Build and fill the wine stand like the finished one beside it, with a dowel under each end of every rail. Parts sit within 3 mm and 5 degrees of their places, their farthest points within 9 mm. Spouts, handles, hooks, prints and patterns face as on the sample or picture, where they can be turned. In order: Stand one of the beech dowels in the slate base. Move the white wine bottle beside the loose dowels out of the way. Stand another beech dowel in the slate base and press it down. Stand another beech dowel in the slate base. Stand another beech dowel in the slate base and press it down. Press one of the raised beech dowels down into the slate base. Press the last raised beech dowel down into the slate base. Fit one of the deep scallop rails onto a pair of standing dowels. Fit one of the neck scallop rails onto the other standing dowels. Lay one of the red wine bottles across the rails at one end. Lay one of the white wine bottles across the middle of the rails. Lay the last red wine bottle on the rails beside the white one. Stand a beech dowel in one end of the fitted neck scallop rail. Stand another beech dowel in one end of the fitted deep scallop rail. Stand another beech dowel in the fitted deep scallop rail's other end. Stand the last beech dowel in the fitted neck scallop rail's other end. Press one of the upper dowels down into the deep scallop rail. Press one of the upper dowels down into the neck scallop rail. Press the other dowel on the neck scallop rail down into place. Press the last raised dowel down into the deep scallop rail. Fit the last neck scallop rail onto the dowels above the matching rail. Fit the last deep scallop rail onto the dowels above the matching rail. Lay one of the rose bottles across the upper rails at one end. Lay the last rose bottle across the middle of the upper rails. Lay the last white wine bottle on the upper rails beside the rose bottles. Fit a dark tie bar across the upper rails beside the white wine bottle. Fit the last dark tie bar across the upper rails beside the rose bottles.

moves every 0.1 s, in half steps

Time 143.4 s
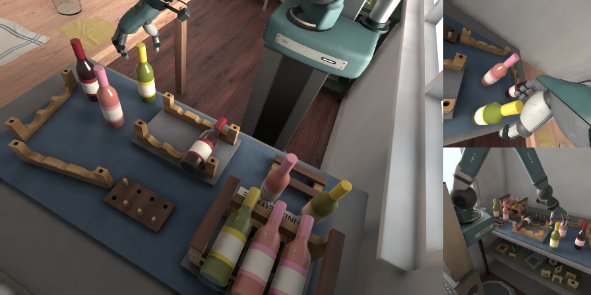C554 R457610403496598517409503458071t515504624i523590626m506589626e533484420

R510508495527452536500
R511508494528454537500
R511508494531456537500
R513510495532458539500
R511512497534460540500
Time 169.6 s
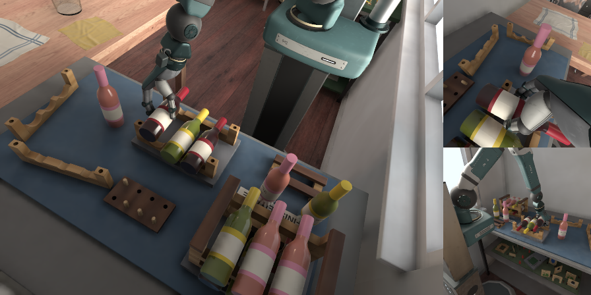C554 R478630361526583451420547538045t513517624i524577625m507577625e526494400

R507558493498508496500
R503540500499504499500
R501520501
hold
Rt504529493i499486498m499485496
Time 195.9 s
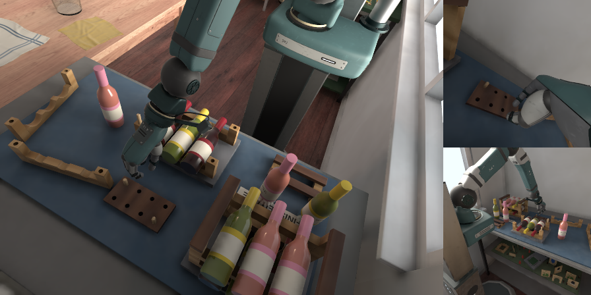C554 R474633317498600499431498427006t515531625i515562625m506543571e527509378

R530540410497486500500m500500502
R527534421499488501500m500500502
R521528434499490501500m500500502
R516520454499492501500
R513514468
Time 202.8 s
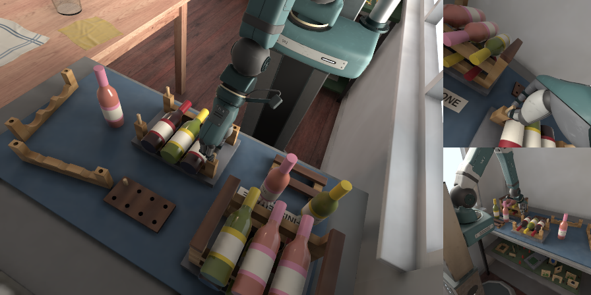C554 R512625331503600501441503420000t515536625i516558625m507545564e545491385

Rt500496500i500504500
hold
hold
Rm500499503
Rm500497504
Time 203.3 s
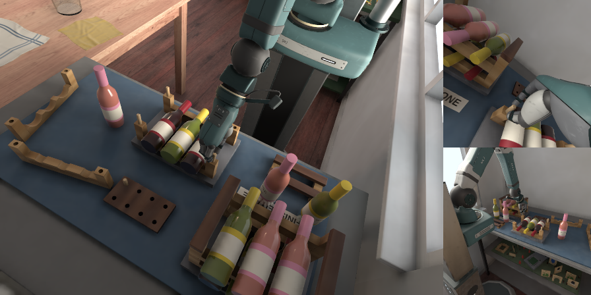C554 R512625331503600501441503420004t515533624i516561625m507544566e545491384

Rm499499507
R500498500
hold
Ri499500500m500500502
Rm500500502
Rm500501502
hold
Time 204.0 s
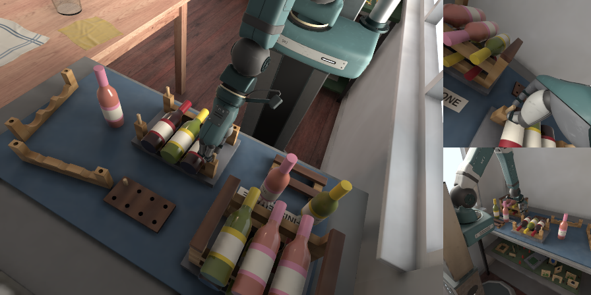C554 R512625331503600501441503420004t515533624i515562625m506543574e545491385

R500492500t500499500
R500482500
R500468500
R500456500
R500454500
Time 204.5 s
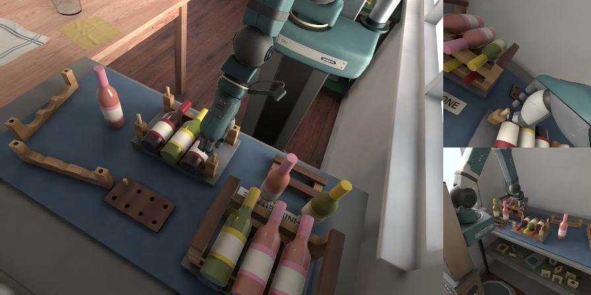C554 R512618331503600501441503420006t515532624i515561625m506544574e548488388

R500462503
R500476500
hold
R500498500
hold
hold
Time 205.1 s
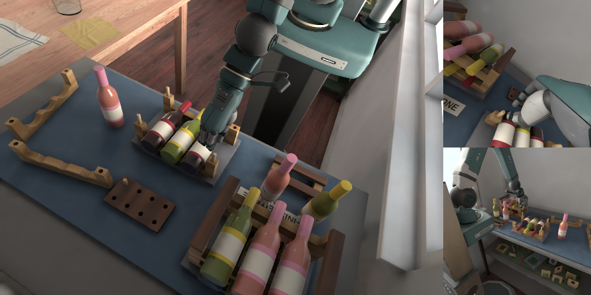C554 R512614331503600501441503420006t515532624i515561625m506544574e550485392

B496500498
B484500490
B468501478
B453502463
R500496506 B446503456
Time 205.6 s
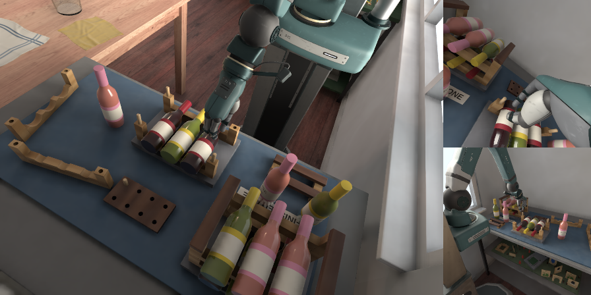C554 R514614343503600501438503422006t515532624i515561625m506544574e554485403

B445503458
B451503463
B463502472
B480502483
R498502496
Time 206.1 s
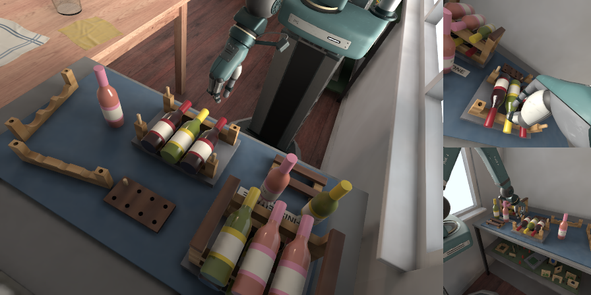C554 R515613370503600500430502429006t515532624i515561625m506544574e561485425

hold
hold
hold
hold
hold
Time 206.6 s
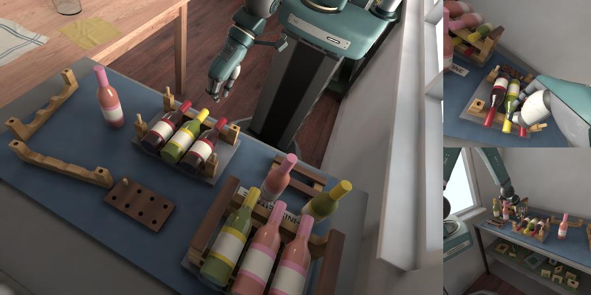C554 R515614369503600501430503429006t515532624i515561625m506544574e561485425

hold
hold
R491504492i500501500 B500500500
R478510479501498501500
R461516466500498503500
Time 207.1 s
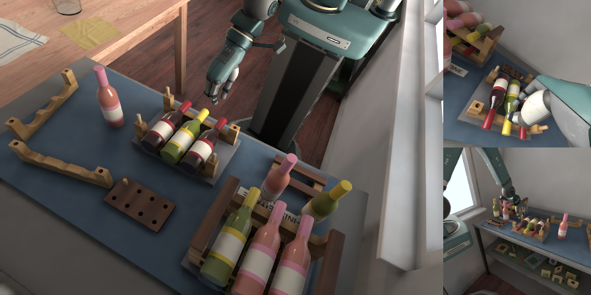C554 R513615367503600501430503428006t515532624i515562625m506544574e560486423

R448520454499498504500
R434526441500496506500
R424530435500494506500
R420532430500496506500
R418532429500496506500
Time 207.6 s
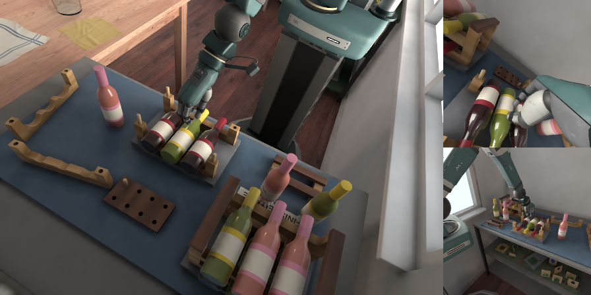C554 R496621352499600502433501426006t515532624i515562625m506544574e549498413

R418532429502494507500
R418532429500494508500
R418532429499494507500
R418534429499496507500
R420536430500494506500
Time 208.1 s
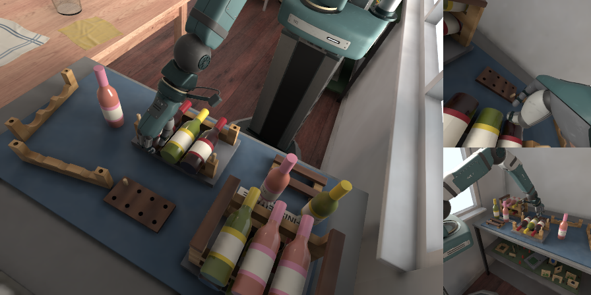C554 R475630334494600503436498423006t515532624i515562625m506544574e539517403

R421536432502494507500
R433536440499494507500
R448536454499496507500
R467532471
R483528486499498504500
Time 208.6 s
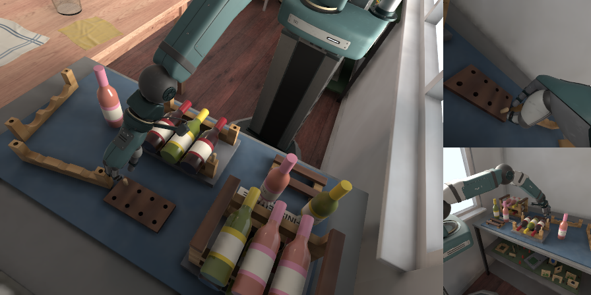C554 R460639321490599504440497420006t515532624i515562625m506544574e532540397

R494516495
hold
hold
hold
R500510500
R500520500
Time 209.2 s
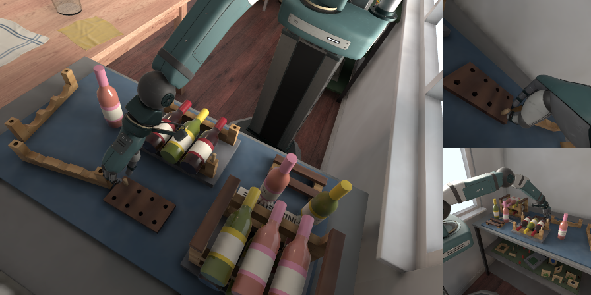C554 R459642320488599503440495420006t515532624i515562625m506544574e532543397

R500524500
R500520500
hold
R500504500
hold
hold
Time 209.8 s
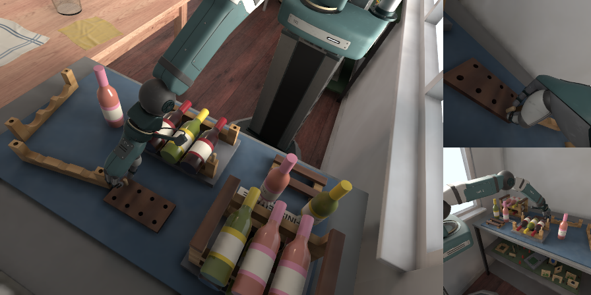C554 R459646320488599503440495420006t515532624i515562625m506544574e532546396

Rt500504500i500495500
hold
Rt500504500i500495500
Rt501504500i501494500
Rt500501500i500498499
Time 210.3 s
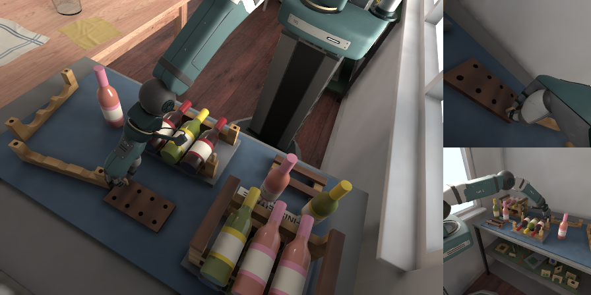C554 R459646320488599503440495420000t515536625i516557626m506544574e532546396

Rt501504499i501494498m500500499
Rt501508497i502491496m500500497
Rt501510496i502490496
Rt501511497i502490497m500500497
Rm500500497
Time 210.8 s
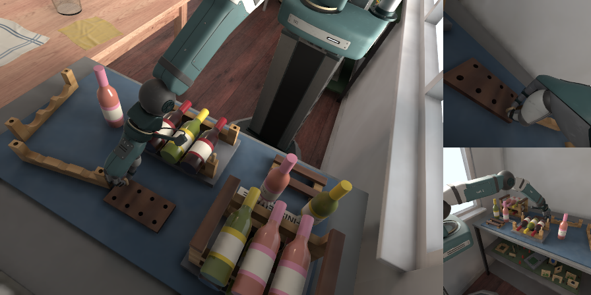C554 R459646320488599503440495420000t515536624i517556625m506544571e532546396

Ri501490497m500500497
Rm500500497
hold
R500492500m500500497
R500480500
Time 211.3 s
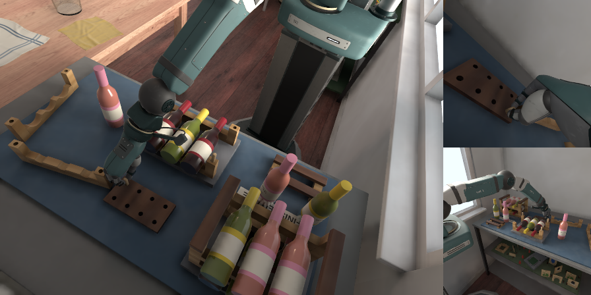C554 R459645320488599503440495420000t515537624i516556626m506544567e532546397

R500462500
R500444500m500500497
R509428505
R527418515500498500500
R549424527
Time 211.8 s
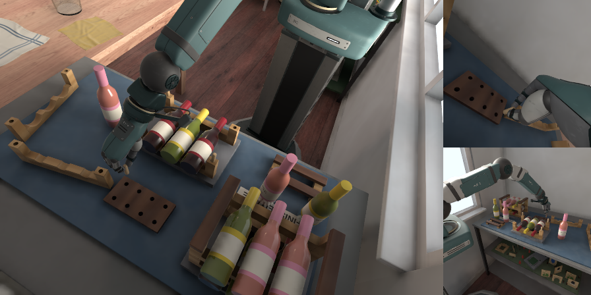C554 R463629322488599502441495420000t515537624i516556626m506544564e534532399

R569440540501496499500
R582462550501496499500
R588476552501494499500
R592488554501494499500
R595494554501494499500
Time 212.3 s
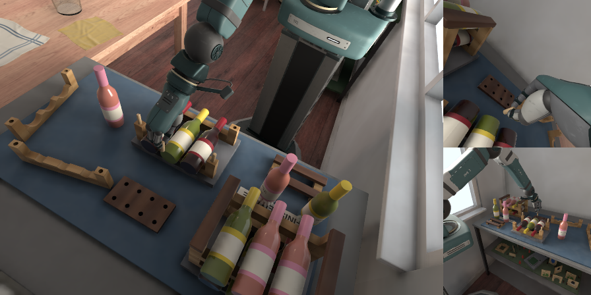C554 R484621335488599502444495417000t515537624i516556626m506544564e544509405

R595496554501494499500
R592496554501494499500
R594498552501494499500
R594498552501492499500
R594498552501492499500
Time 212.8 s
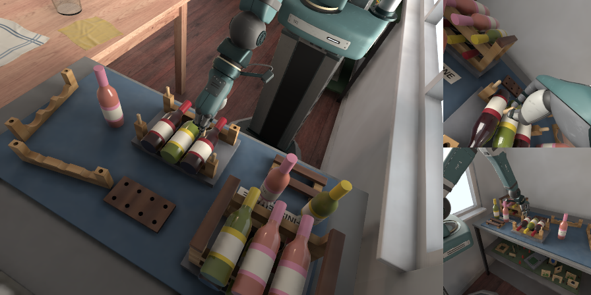C554 R508620348488599501449495414000t515537624i516556626m506544564e555496411

R591498552500492500500
R584500548500492500500
R572502540501492499500
R555504529501494499500
R536508517
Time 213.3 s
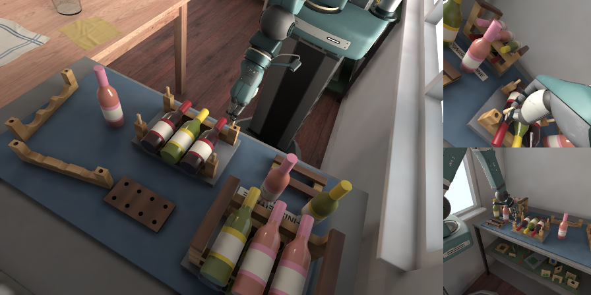C554 R526620359487599500455495411000t515537624i516556626m506544564e562489416

R519508509501498499500
R509506503
hold
hold
hold
R499506499
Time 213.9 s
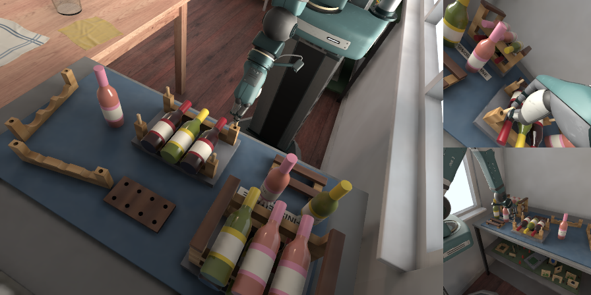C554 R528621360488599501456496411000t515537624i516556626m506544564e563489416

R499514499501500499500
R499516499
R499512499
R500508500
R500508500
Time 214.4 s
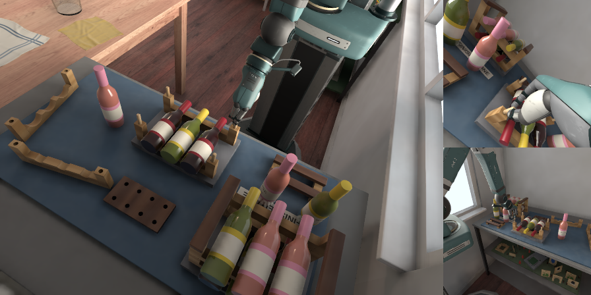C554 R527624359489599502455496411000t515537624i516556626m506544564e561491413

hold
hold
hold
R501506501
hold
R501508501
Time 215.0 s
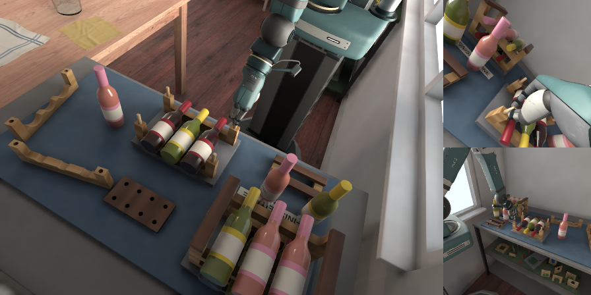C554 R527624359489599501455496411000t515537624i516556626m506544564e561491413

R500508500t501507497i501492497m500501499
Rt500503499i500497499m500500499
Rt500499500i500501500m500499500
Rt500497500i499504500m500499501
Rt500496500i499504500
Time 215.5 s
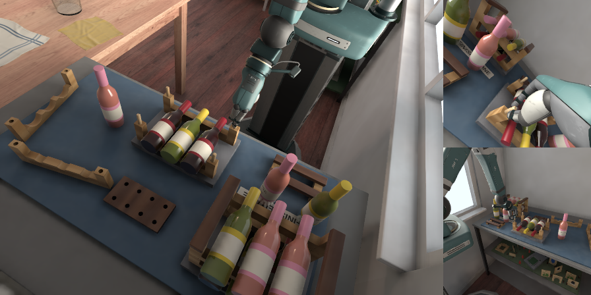C554 R527625359489599502455496411002t514534624i516558626m506544564e561492412

hold
Rt501499500i500503500m500500502
Rm500500505
Ri500501500m500500504
R499498501m500498505
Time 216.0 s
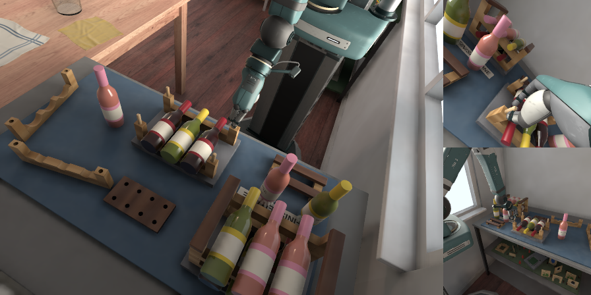C554 R527625359489599502455496411005t515532624i516562626m506544568e561492412

R499496501m500498504
Rm500499504
hold
hold
R500486500m500501501
R500470497501500499500m500501501
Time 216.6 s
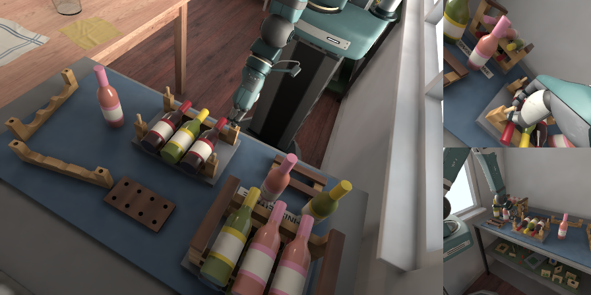C554 R527624359489599502455497411005t515532624i516562626m506542573e561491413

R494458486501502496500m500501501
R482456469504506493500m500501501
R466470440505508489500
R452484414507508487500
R446498400508508486500
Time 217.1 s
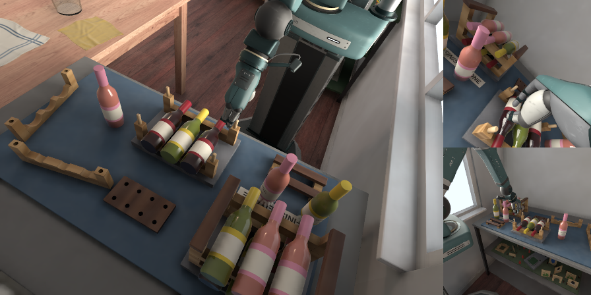C554 R521616348496600506451503413005t515532624i516562626m506544574e562490414

R446504400507510487500
R452506414505508489500
R460506429505508491500
R471508449503506494500
R482510467501504496500
